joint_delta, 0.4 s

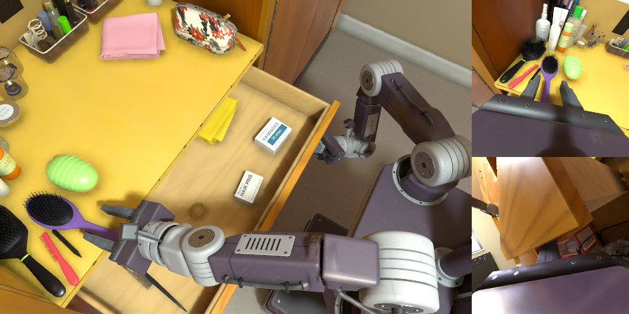R joints 43 91 115 84 108 -11, 387 -153 656, 68 66 32, 74 -62 -27, 0. L joints 22 15 100 59 14 115, 605 346 899, 83 11 -54, 14 -99 1, 48. Torso joints 388. Camera 321 419 1584, 19 -43 -88, -86 -51 7

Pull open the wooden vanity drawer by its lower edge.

R500490513500493501500 L494538485542484462496
